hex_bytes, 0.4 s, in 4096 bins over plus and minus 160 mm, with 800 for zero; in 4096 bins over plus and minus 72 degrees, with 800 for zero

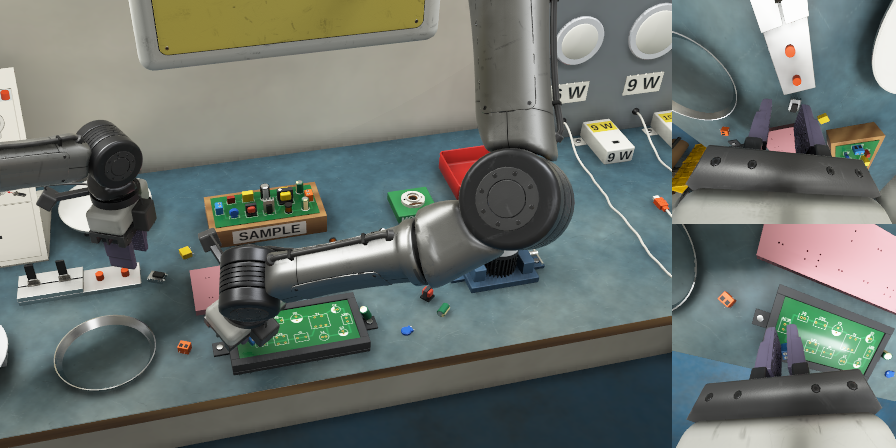R -128 826 783, -15 88 45, 74 -20 65, 11. L -307 810 919, 1 100 0, 23 0 97, 30. Base. Camera 1703, 0 64 77, 100 0 0

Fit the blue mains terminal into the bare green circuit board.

7F37F88018CA76B2EAFFC800800800800800800AD4800800800
